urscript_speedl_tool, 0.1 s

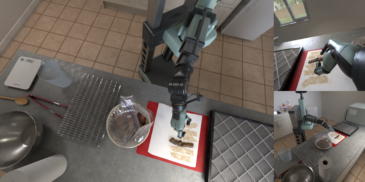R 256 588 -21, 59 71 -39, -53 -2 -85, 19, tips 16 23 106, 17 70 106, 6 44 73, -10 40 65. Camera 697, 1 96 29, 100 -1 0

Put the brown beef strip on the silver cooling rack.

speedl(in_tool([0.005, 0.024, 0.071, 0.17, -0.55, -0.36]), a=5)
rq_move(211)
set_thumb([0.008, 0.050, -0.015])
set_index([0.006, -0.052, -0.011])
set_middle([0.000, -0.001, -0.011])
set_ring([0.000, 0.000, -0.019])
